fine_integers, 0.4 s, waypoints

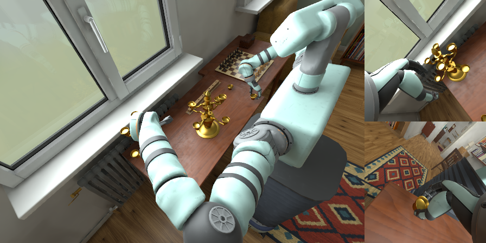R 283 -348 60, 0 0 -100, -97 25 0, 31, tips 13 17 104, 20 60 105, 6 61 105. L 414 403 373, 0 0 -100, -100 1 0, 53, tips 13 -6 104, 20 -72 105, 6 -72 105. Base. Camera 37 536 909, 46 -41 -79, -76 -64 -11
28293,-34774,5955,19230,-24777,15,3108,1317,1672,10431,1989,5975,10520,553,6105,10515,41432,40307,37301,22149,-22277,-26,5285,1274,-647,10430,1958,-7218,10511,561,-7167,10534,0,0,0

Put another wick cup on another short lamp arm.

33859,-24752,15155,19123,-24847,31,1653,1384,2752,10230,1905,5427,10418,546,5459,10329,41423,40307,37304,22152,-22275,-21,5256,1289,-623,10428,1956,-7237,10511,558,-7146,10536,10,-3,-4
